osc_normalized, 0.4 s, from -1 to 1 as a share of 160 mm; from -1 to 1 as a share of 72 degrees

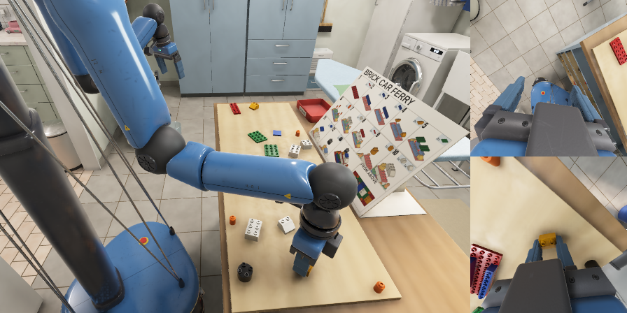R 317 -568 34, 0 0 -100, -95 -31 0, 30. L 412 304 160, 21 6 -98, 34 -94 2, 94. Base. Camera 27 -714 531, 46 65 -61, 82 -57 2

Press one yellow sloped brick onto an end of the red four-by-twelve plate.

[0.315, 0.330, 0.251, 0.001, 0.006, -0.140, 1.00, 0.000, 0.000, 0.000, 0.000, 0.000, 0.000, -1.00, 0.000, 0.000, 0.000]
